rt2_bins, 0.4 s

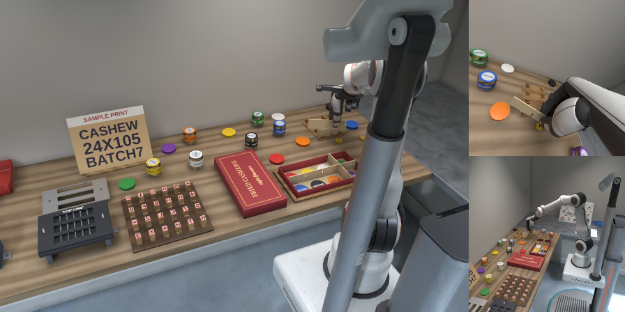R 617 -274 107, 2 -2 -100, 88 -48 3, 0, tips 21 57 176, 33 75 178, 9 76 177, -14 59 81, -30 59 74. Camera -435 537 914, 74 -29 -61, -35 -93 1

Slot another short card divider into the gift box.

0 99 149 128 126 128 82 255 128 128 128 128 128 128 128 128 128 128 129 126 128 128 128
